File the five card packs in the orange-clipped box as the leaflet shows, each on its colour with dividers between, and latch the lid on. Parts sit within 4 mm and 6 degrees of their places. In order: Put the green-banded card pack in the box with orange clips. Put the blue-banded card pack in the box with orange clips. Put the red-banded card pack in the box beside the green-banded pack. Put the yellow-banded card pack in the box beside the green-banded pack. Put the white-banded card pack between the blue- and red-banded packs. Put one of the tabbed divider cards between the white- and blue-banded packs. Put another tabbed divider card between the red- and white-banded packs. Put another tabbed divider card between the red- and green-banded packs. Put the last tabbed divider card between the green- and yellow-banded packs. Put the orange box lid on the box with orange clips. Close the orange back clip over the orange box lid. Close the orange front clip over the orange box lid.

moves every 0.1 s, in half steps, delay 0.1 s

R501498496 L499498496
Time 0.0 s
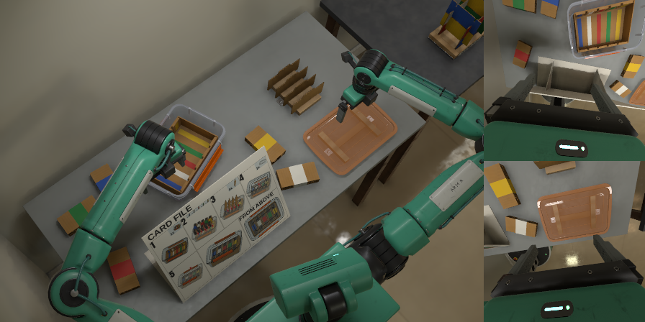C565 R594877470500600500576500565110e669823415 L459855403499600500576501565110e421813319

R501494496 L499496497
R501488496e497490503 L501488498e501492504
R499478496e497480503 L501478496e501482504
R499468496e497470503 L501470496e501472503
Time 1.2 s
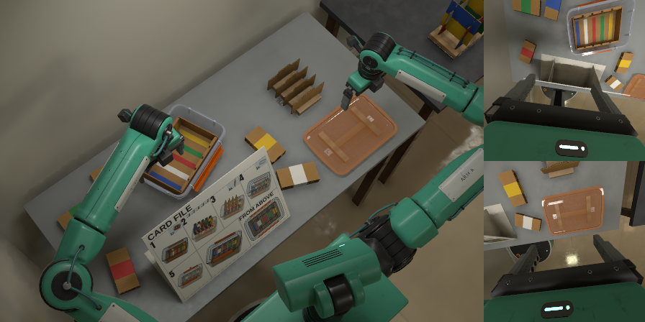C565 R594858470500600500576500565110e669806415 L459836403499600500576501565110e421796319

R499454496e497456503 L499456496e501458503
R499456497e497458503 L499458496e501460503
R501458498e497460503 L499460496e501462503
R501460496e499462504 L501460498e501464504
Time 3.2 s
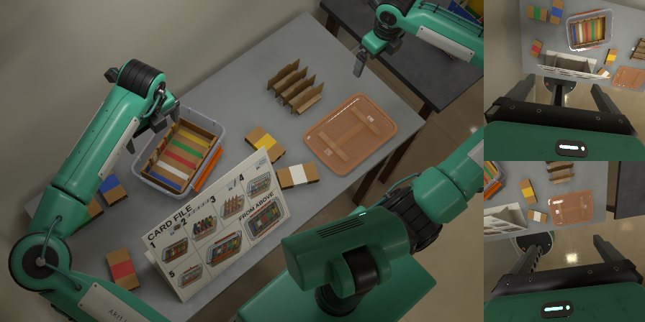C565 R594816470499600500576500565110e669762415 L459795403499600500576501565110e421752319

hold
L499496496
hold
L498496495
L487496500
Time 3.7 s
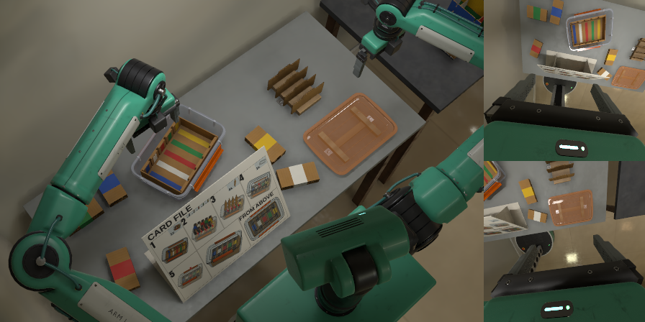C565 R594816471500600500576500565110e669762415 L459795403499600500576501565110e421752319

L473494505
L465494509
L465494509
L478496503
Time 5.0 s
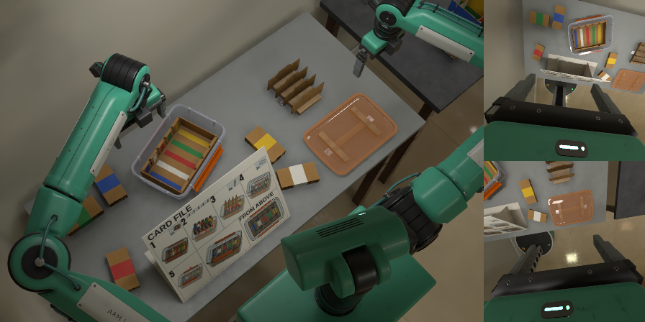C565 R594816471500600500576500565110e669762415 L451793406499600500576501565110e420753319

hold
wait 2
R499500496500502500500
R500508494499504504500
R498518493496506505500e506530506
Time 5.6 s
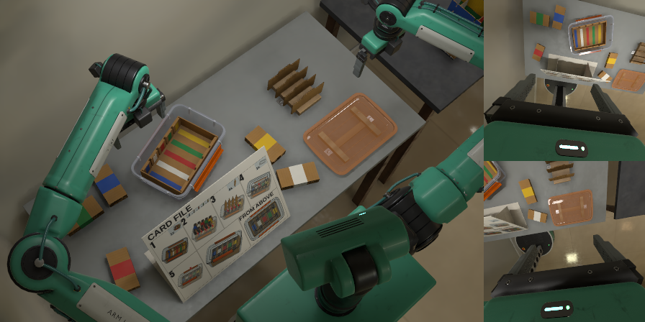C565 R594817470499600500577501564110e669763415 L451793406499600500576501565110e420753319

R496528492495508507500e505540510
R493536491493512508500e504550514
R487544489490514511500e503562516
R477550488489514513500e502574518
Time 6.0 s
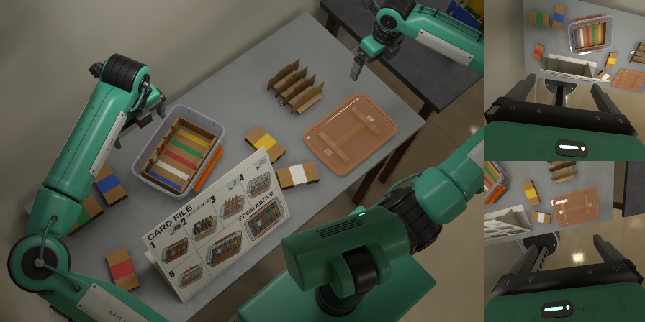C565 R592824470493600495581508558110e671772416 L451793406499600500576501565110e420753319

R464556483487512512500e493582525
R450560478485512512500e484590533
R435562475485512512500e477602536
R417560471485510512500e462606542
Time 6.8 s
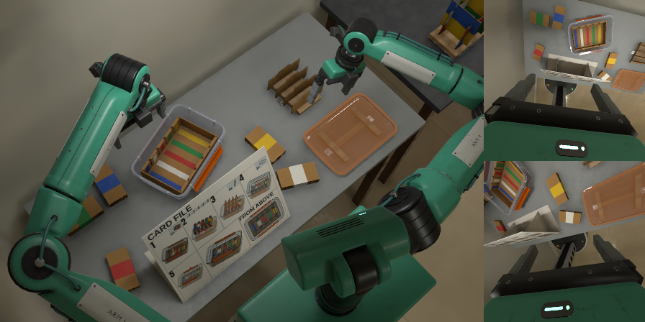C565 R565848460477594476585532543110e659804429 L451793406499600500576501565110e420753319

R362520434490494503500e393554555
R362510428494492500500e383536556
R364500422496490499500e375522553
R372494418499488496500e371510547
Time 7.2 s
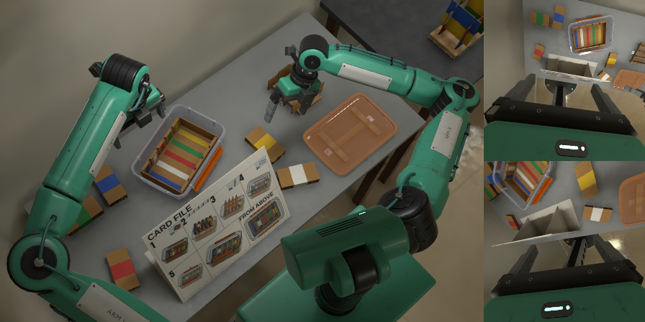C565 R535853447477592468583536543110e638816441 L451793406499600500576501565110e420753319

R380488415505488493500e364492543
R392484417509488493500e371476535
R404482417513488492500e374464527
R417482422516490491500e381456519
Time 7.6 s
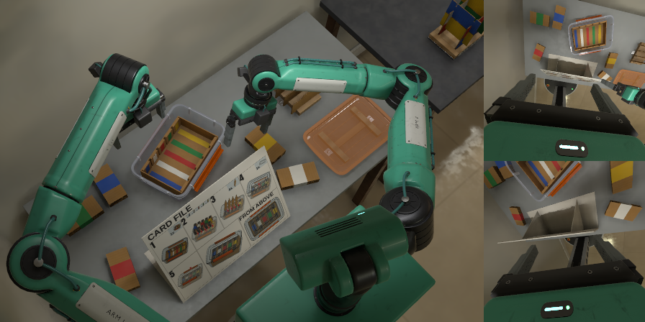C565 R507851428486594470580529553110e604812451 L451793406499600500576501565110e420753319

R430484428518490491500e390452512
R442484437520492492500e401450505 L501498496
R452486445520492492500e409446499
R461490454519494494500e421444495
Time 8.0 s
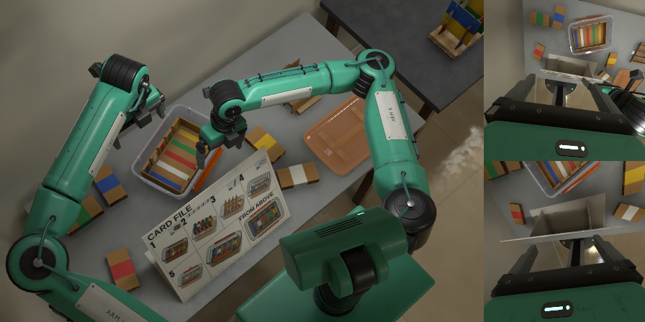C565 R494848416493598481578517560110e586804452 L451793405499600500576501565110e420753319

R471492462517496495500e431452490
R479492469517498495500e444460491 Le502500505
R485494478514498496500e455466490
R491496484510498497500e467478491
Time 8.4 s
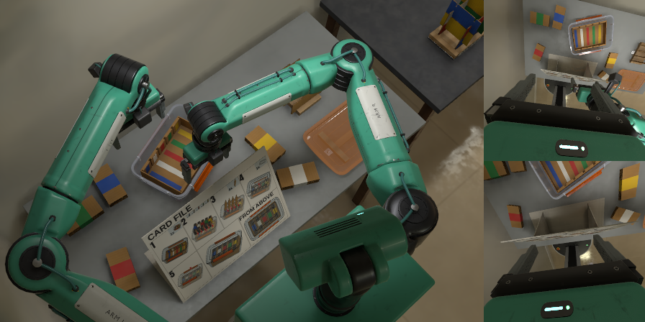C565 R486847407498600496577504564110e569792450 L451793405499600500576501565110e420753319

R493496489507498498500e480482495
hold
R501496498
hold
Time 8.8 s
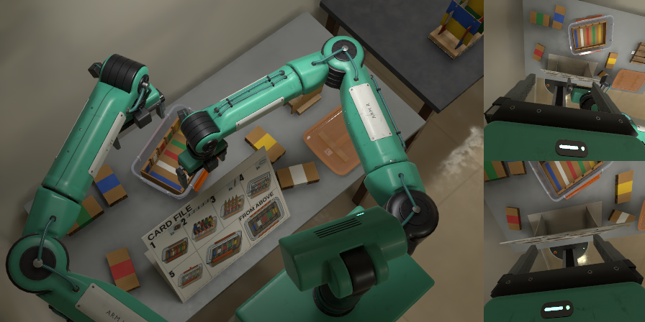C565 R485846406500600500576500565110e567789449 L451793405499600500576501565110e420753319

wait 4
R501498496
hold
hold
R503498497
hold
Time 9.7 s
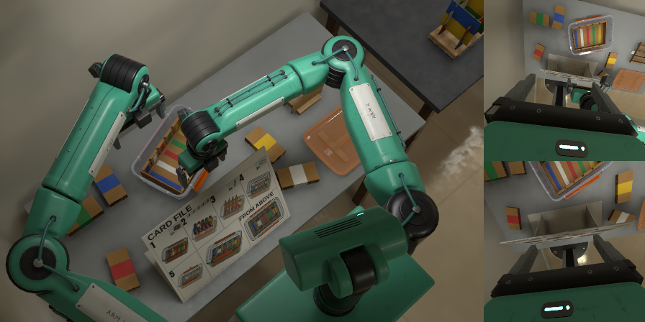C565 R485846405500600500576500565110e567789449 L451793405499600500576501565110e420753319

hold
R501498498 B502495502
B507485507
B512474512
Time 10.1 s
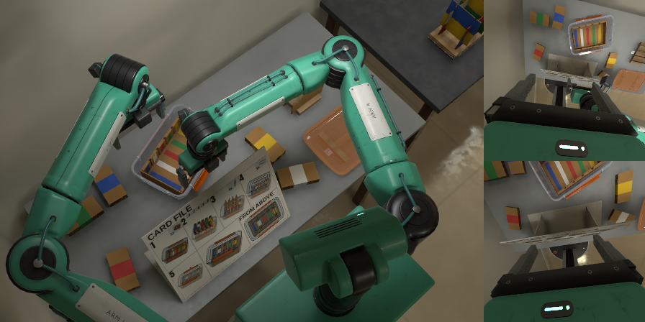C565 R485846406500600500576500565110e567789450 L451793405499600500576501565110e421753319

B516465516
B520457519
B524448523
B526444525
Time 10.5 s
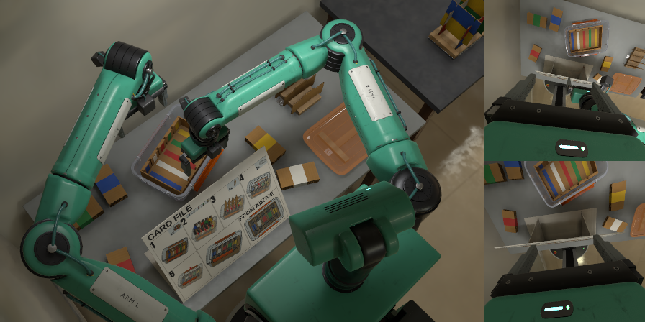C565 R487846419500600500572500569110e566789470 L453793417499600500572501569110e429753331

B528441526
B529440527
B528440527
B527443526
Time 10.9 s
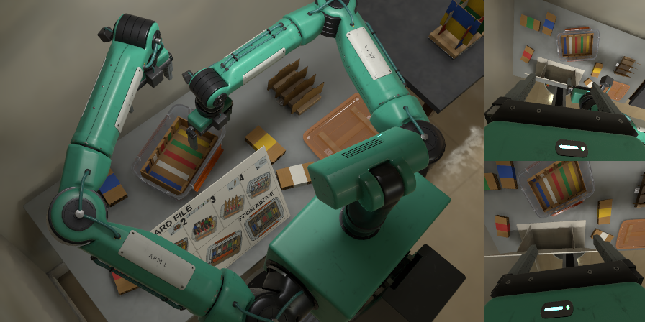C565 R489846438500600500567500575110e564789496 L455793434499600500566501575110e438753346

B525447524
B522453521
B517461517
B513471513
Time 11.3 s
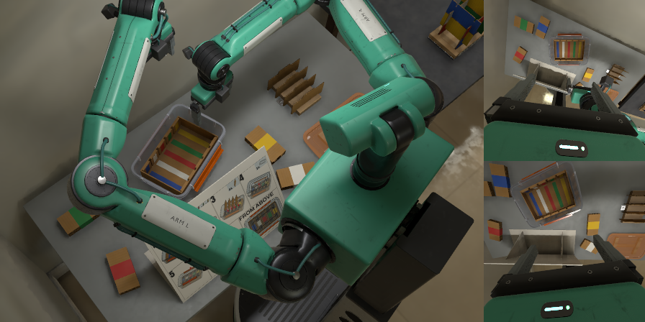C565 R489846454500600500562500578110e561789512 L456793447499600499562501579110e443753356

B509480509
hold
hold
hold
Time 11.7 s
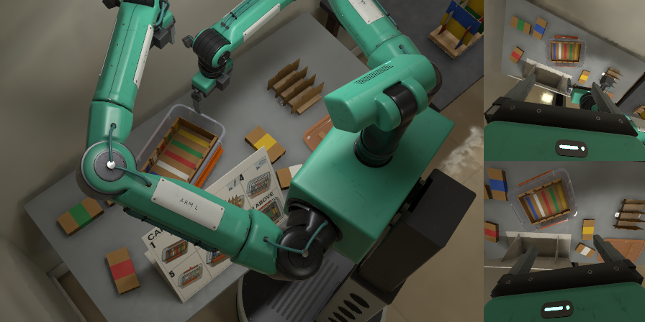C565 R489846461500600500560501580110e559789521 L456793453499600499559501580110e445753361

hold
hold
hold
R500498493498502503460 L496512495500496500474
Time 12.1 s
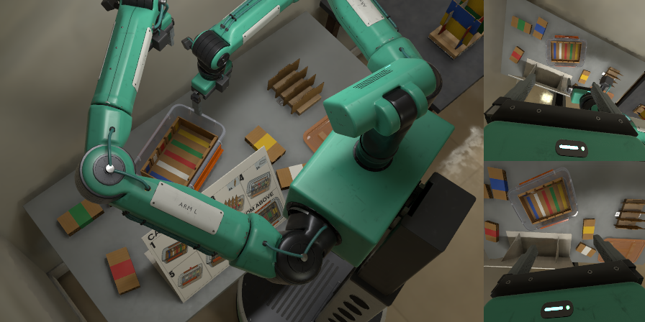C565 R489846460500600500560500580110e559789521 L456793452499600500559501580110e445753361

R498496480497506508460 L488528485500490500500
R495496464495512516460 L474554474500482500500
R490496451492518521466 L461576468500476500500
R486498447488520523500 L458590466500474500500
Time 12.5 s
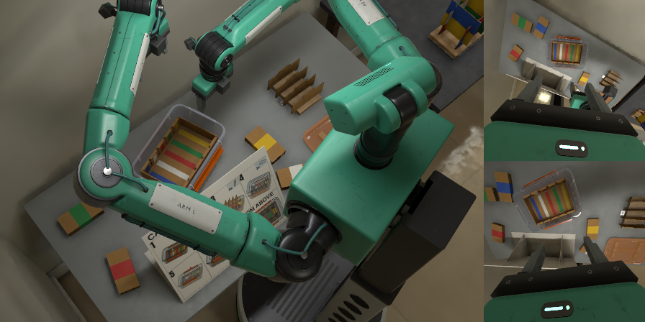C565 R488846457494600498563506577066e559790521 L453799450499600499554501584084e443756358

R486498444487522525500 L456592465500472500500
R488496445486522526500 L458592466500472500500e481540467
R489494443484520525500 L458592466502472501500
R490496444484520525500 L458590466502472501500
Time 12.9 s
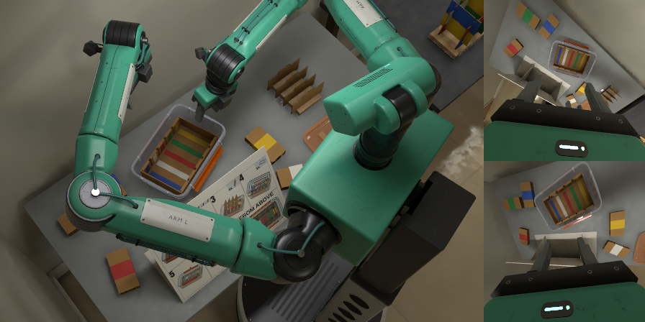C565 R485846445475596492572524565051e559794521 L443820443500600499535501594084e438765350

R490496444482520524500e491526492 L459592464500472500500
R488494445481520523500e489526491 L456592465500472500500
R486494447481520523500 L455590467500472500500
R489494446481518523500 L458590466500472500500
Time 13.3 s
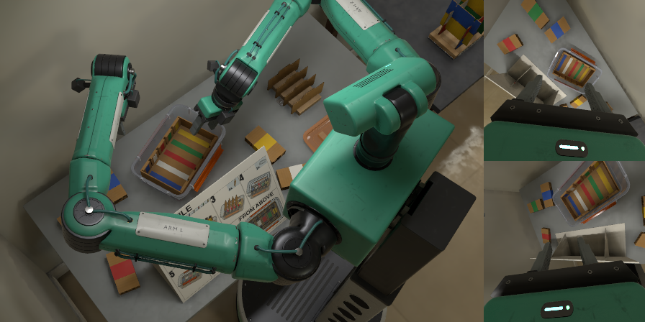C565 R482845432454588484574547548051e556801518 L432842435500600500513500599084e435777342

R490494444479518522500 L458592466500472500500
R491492447479516522500 L458592466499472502500e496540488
R492492452480514520500 L458592466501472503500
R494494465485512516500e492536486 L458592466502472501500
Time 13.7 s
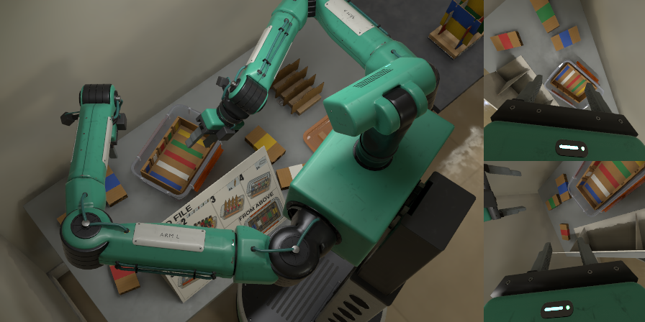C565 R479844420439576479570565531051e553812515 L422862428500600499492501600084e434786338

R499494476489508510500 L458592466500472500500
R500496488 L458592466500472500500
R502500497 L458592466499472502500
R502498501499500502500 L456590468499472502500
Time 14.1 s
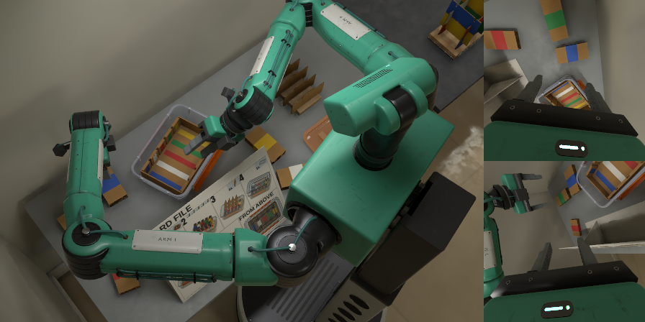C565 R478844416433571477567570523051e552814513 L413882421500600500471500596084e433796336

L458590469502472501500
R504498500 L458592466502472501500
L458590466500472500500
L459588467499472502500
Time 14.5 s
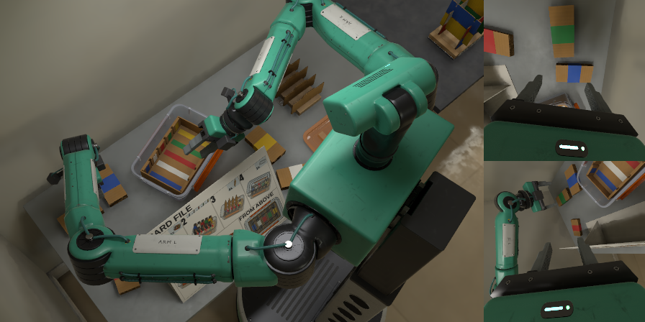C565 R478844416433570477567571522051e552815513 L404900415500600500454500589084e434804336

L462584471501474503500
L472562477501480503500
L482540484502488501500
L493516493500494500500
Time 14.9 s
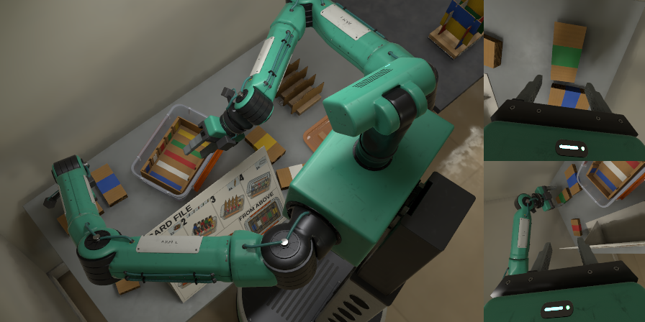C565 R478844416433571477567571523051e552815513 L395918409500600500438500578084e437816339

hold
hold
hold
hold
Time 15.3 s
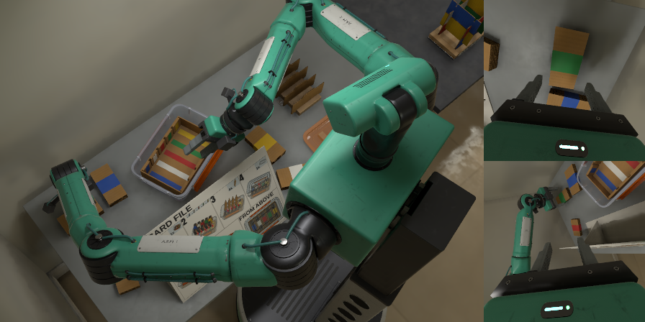C565 R478844416433571477567571523051e552815513 L395920408501600500436501577084e437817340

hold
L503496502
R503500502 L505496503
hold
hold
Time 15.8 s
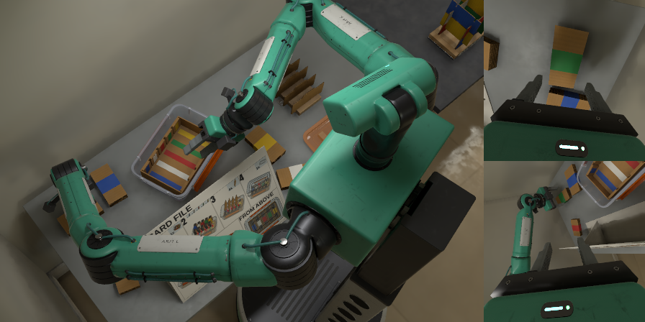C565 R478844416433571477567571523051e552815513 L395920409500600500437501577084e437817340

hold
L503512499
L504530498e507518523
L505548496
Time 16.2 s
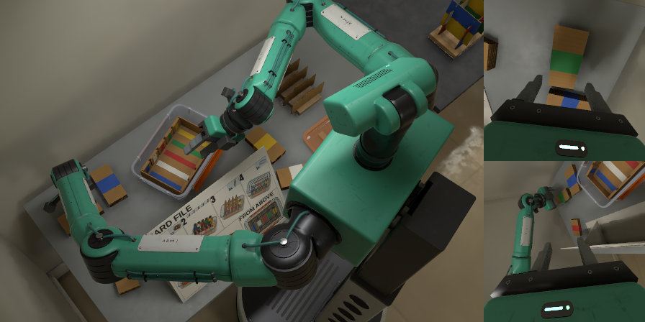C565 R478844416433571477567571523051e552815513 L395923409501600500437501577084e437818342

L505554496
L506550499
L503536499501500503500
L503518499
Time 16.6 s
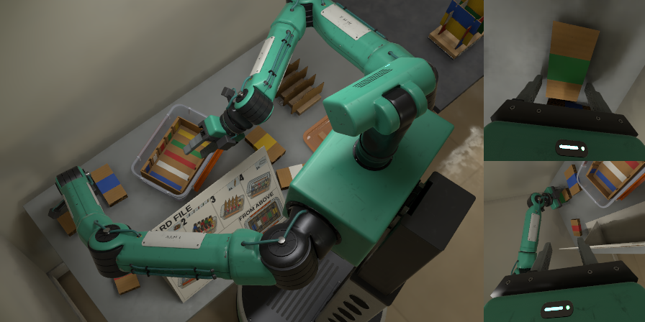C565 R478844416433571477567571523051e552815513 L395934408500600500437500577084e440825346

hold
L501498498
L503498499500500500460
L503498499500500500460
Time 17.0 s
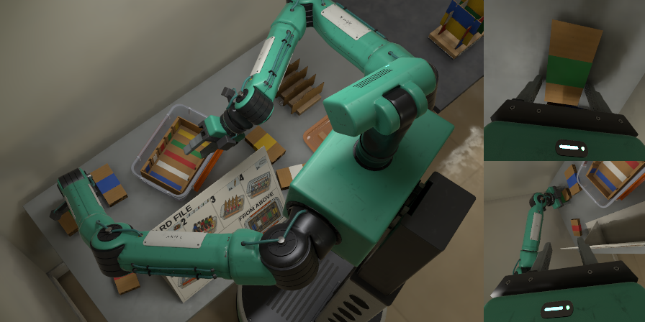C565 R478844416433571477567571523051e552815513 L395935408500600500437500577084e440826346

L503496499500500500460
L503496499500500500490
L503496499500500500490
L503496499500500500490
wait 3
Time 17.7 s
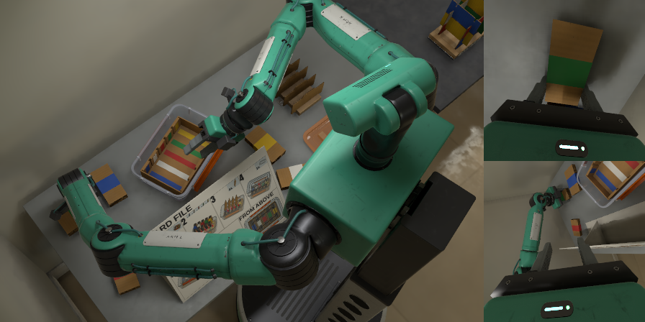C565 R478844416433571477567571523051e552815513 L395935408500600500437500577061e440826346

hold
R492506497 L503480499
R479518496 L504460500500498500500
R459534490 L511442502502490494500
R441546489 L523436505503480488500
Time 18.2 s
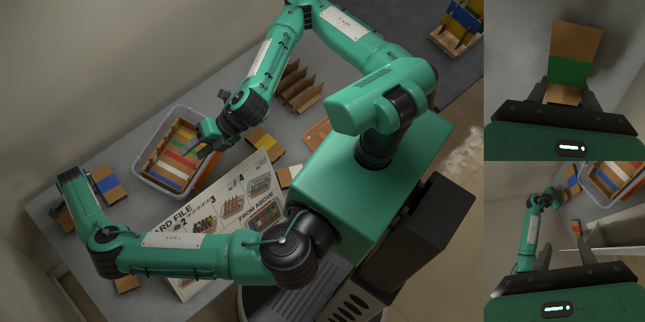C565 R473848416433571477567571523051e550818511 L396928408502600501434501575061e438821342

R429554486e471524467 L530440505505472482500
R424558485e468522465 L535452505504468479500
R423560487e468526461 L536460506502468478500
R425560488e469528459 L533462507502468478500
